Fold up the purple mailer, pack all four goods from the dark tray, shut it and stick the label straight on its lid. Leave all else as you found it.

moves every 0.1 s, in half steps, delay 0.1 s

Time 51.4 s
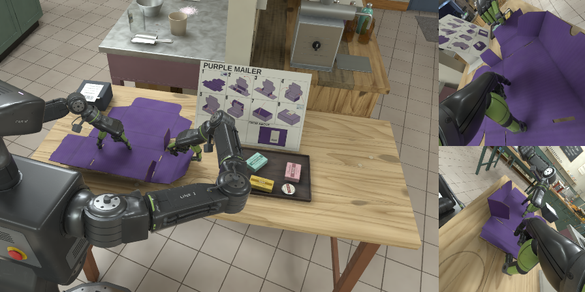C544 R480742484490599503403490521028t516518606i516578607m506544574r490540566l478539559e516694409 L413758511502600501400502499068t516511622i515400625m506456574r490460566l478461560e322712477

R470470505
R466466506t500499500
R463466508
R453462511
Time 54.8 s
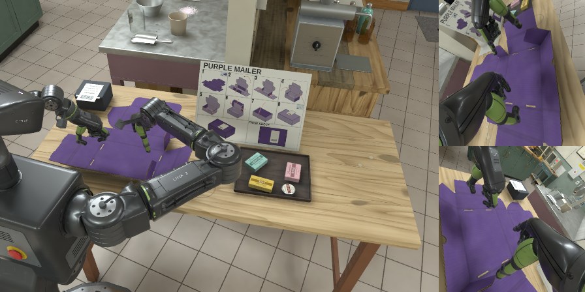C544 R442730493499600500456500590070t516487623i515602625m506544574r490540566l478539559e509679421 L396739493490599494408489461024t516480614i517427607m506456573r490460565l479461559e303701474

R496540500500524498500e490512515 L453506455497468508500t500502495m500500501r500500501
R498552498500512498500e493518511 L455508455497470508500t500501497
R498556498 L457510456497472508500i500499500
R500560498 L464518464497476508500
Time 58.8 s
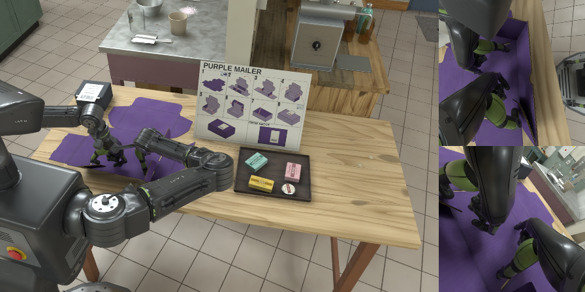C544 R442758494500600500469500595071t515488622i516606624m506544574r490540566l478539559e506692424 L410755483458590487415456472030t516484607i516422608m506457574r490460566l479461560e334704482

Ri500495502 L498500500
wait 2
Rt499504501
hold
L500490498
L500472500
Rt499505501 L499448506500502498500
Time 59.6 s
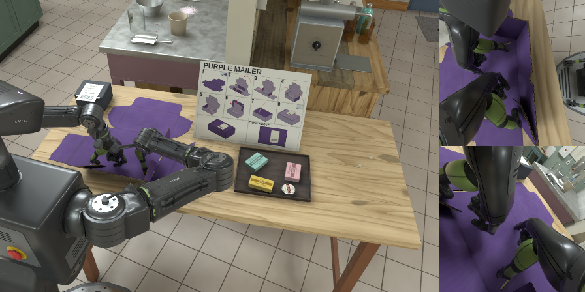C544 R441758494500600500469500595072t515488622i515606624m506544574r490540566l478539559e506692424 L410754483458590487415456472030t516484607i516422608m506456574r490460566l479461560e334703482

L494424521499502494500
L482414542501504488500
L467430572504510479500t499500500
L454454595505514471500
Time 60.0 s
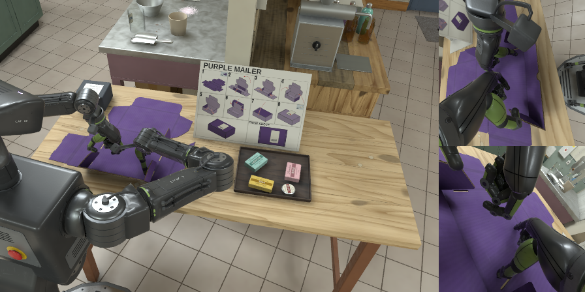C544 R442758494500600500469500595071t515488622i515606624m506544574r490540566l478539559e506692424 L408738490464593489411462475030t517484607i516422608m506457574r490460566l479461560e327696483

Ri500494502 L445474610504516465500
L442494617506516463500
L445522610506516465500
L450550602507516467500
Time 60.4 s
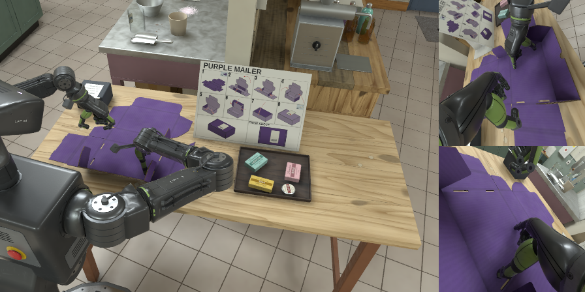C544 R441758494500600500469500595071t515488622i515606624m506544574r490540566l478539559e506692424 L397735514488599496402487484030t516484607i516422608m506457574r490460566l479461560e314700479

L455578591505514471500
L462592576505512475500
Rt500504501 L473592553504508483500
L485578532503504490500e520530496
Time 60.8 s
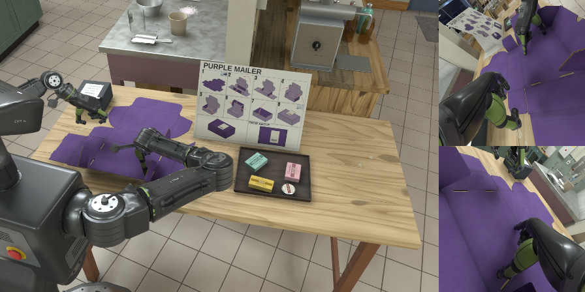C544 R441758494500600500469500595071t515488622i515606624m506544574r490540566l478539559e506692424 L388752532508600499401508493030t516484607i516422608m506457574r490460566l479461560e315710476

L495552513504502496500
L498528502
L502508498
hold
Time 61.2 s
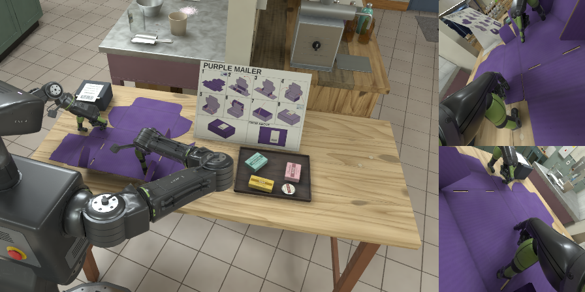C544 R441758494500600500469500595071t515488622i515606624m506544574r490540566l478539559e506693424 L387761535511599501401511495030t516484607i516422608m506457574r490460566l479461560e316712475

hold
hold
hold
hold
Lt501500500
hold
Rt501504501
Ri501494502
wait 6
Ri500493502 Lt500501500
hold
hold
hold
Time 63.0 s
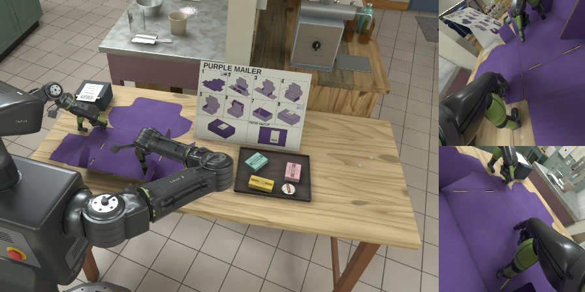C544 R441758494500600500469500595071t515488622i515606623m506544574r490540566l478539559e506692424 L387761535511599501401511495030t516484607i516422608m506457574r490460566l479461560e316712475

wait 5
L502502498
L510500497498502500500
L520498498
L524498497500502500500
L520498496
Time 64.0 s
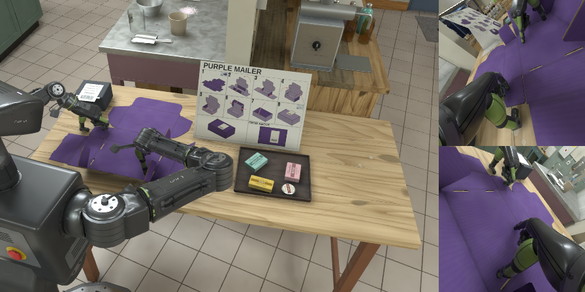C544 R441758494500600500469500595071t515488622i515606624m506544574r490540566l478539559e506692424 L390761536510599500401510496030t516484607i516422608m506456574r490460566l479461560e319712476

L512498495t499500500
L508496495
Ri500492502 L506492495t500499500
L506488497
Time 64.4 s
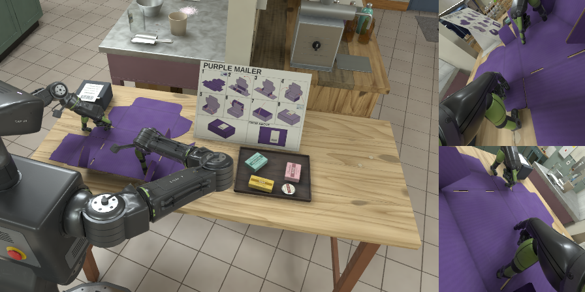C544 R441758494500600500469500595071t515488622i515606624m506544574r490540566l478539559e506692424 L391761535510599500401510496031t515485607i516422608m506457574r490460566l479461560e319712476

L504482498t501498499
L506478497
Ri501491503 L508472497t501498499
Ri501490503 L512468495t501498499
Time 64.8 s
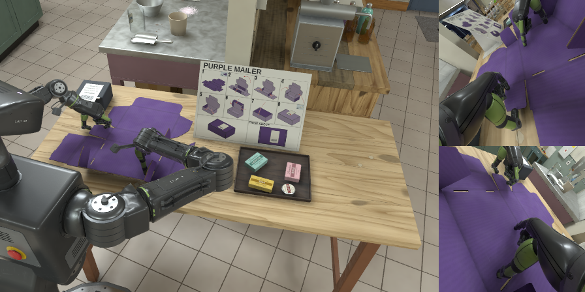C544 R441758494500600500469500595071t515488622i515606623m506544574r490540566l478539559e506692424 L391757535510599500401510496030t515485607i516422608m506457574r490460566l479461560e319711477

Ri501488503 L517464494
Ri501488503 L523460491t501498499
Ri501487503 L527462491t501498499
L527466493t500500499
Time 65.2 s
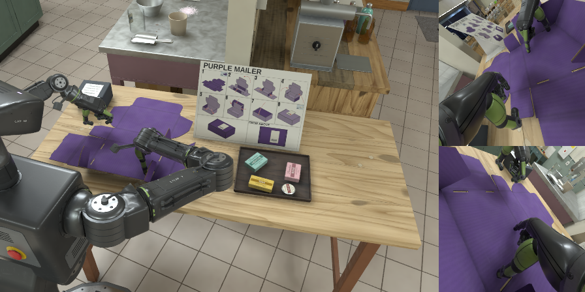C544 R441758495500600500469500595070t515489623i515603624m506544574r490540566l478539559e507693424 L396750534510599500401510496028t516483606i516422608m506457574r490460566l479461560e320708478

Ri501488503 L529468491t500501500
L533472490
L535478490
L539484490e521486508
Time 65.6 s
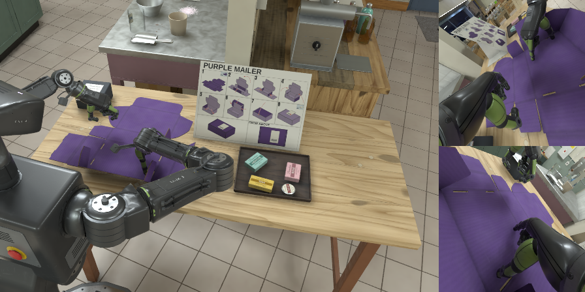C544 R441758495500600501469499595069t516489623i515603624m506544574r490540566l478539559e507693424 L403744533510599500401510496029t516483607i516422608m506457574r490460566l479461560e324706479

L539494490e523492506
L539502490
L537512488
L537516488
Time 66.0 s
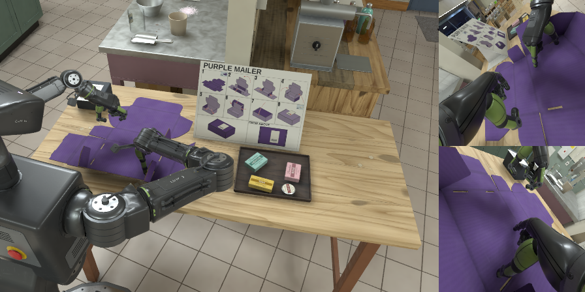C544 R442758494500600501469499595069t516489623i515603624m506544574r490540566l478539559e507692424 L411745531510599500401510496029t516483607i516422608m506457574r490460566l479461560e329706480

L541522488
L543528489
L541534490
L537540488
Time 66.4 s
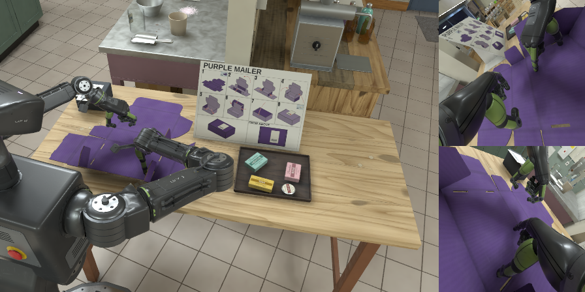C544 R442758494500600501469499595069t516489623i515603624m506544574r490540566l478539559e507692424 L420751529510599500401510496029t516483607i516422608m506457574r490460566l479461560e336709480

Rt499503500 L529542491
L519538494
L508522497
L502506498
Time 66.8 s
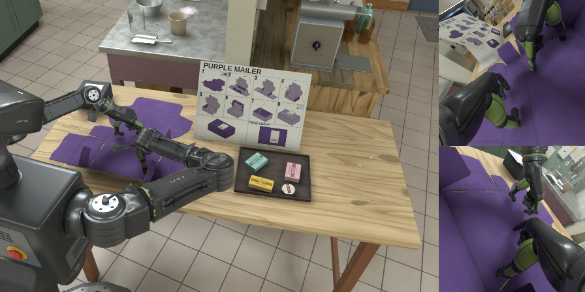C544 R442758494500600501469499595069t516489622i515603624m506544574r490540566l478539559e507692424 L425759527510599500401510496029t516483607i516422608m506457574r490460566l479461560e340712479

Rt499504501
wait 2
L500482500
L500460500
Rt499504501 L496430502e489466513
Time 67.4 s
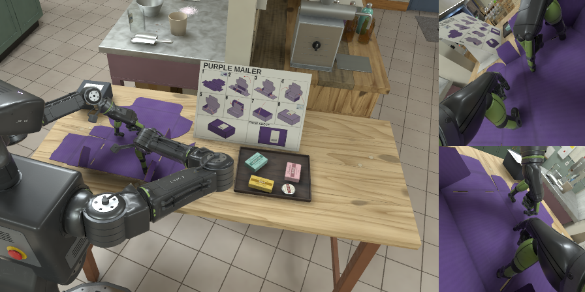C544 R441758495500600501469499595069t515489623i515602625m506544574r490540566l478539559e507693424 L425757528510599500401510496029t516483607i516422608m506457574r490460566l479461560e340711480

L488408501500502500500e484454516
L465408496500504500500
L436424487500508500500
L403450476498512500500
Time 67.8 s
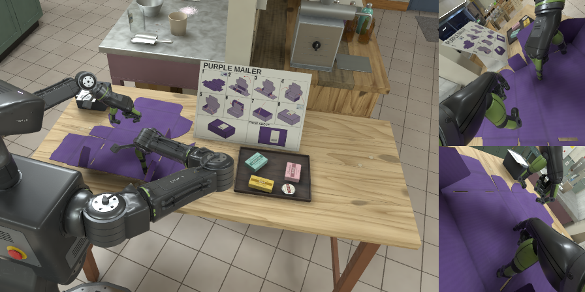C544 R442758495500600501469499595068t515489623i515602625m506544574r490540566l478539559e506692424 L420739527510599501401510498029t516483607i516422608m506457574r490460566l479461560e331703482

L380470471498514500500
Rt499503500 L372488467498516500500
L372498465498516500500e398500467
L378522467498516500500e405504460
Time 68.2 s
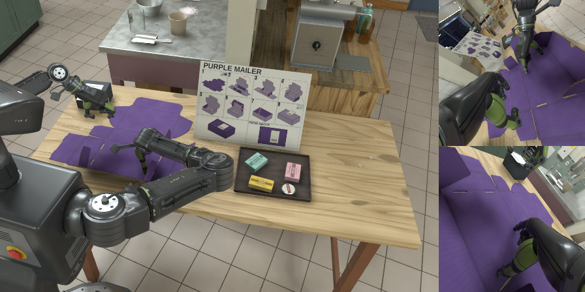C544 R441758494500600501469499595068t515489623i515602625m506544574r490540566l478539559e507692424 L395734521511599500401511508029t516483607i516422608m506457574r490460566l479461560e309703476

L386548470498514500500
Rt500504501 L397570473498514500500
L407584476498512500500
L427586480500510500500
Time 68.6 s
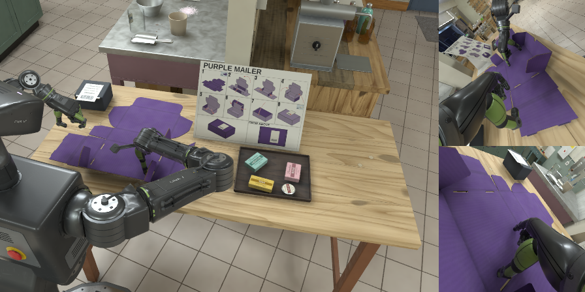C544 R441758494500600501469499595068t515489622i515602625m506544574r490540566l478539559e507693424 L371745514511599498402511518029t516483607i516422608m506457574r490460566l479461560e294707465

Rt500504501 L452580487500506500500
Rt500503501 L477560492
L493538495
L502516498
